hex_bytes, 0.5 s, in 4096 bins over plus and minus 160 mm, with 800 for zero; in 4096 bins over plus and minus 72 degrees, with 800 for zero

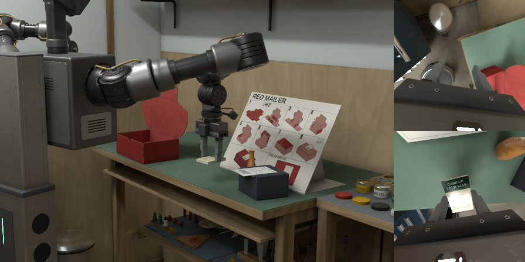R 48 451 1903, -1 100 1, 68 2 -73, 54. L -481 325 2375, 16 97 21, 98 -18 8, 64. Base. Camera 530, 0 19 98, 100 0 0

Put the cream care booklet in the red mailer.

82F19E6118247F743A9938008008008008008006AD800800800
